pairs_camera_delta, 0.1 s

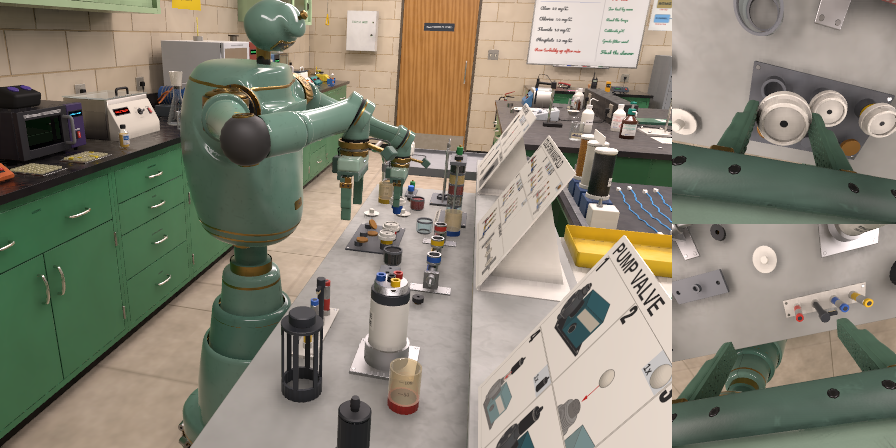R 36 -40 1223, -2 94 34, -25 32 -91, 110. L 207 -78 1819, -3 94 34, -24 32 -92, 55. Base. Camera 645, 3 -94 -33

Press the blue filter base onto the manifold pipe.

R: position x=+0 y=+0 z=+0 | L: position x=+8 y=-1 z=-50 rotation rx=+0.0 ry=+0.0 rz=+0.3 grip=-10 | base forward=+0 left=+0 turn_left=+0.0
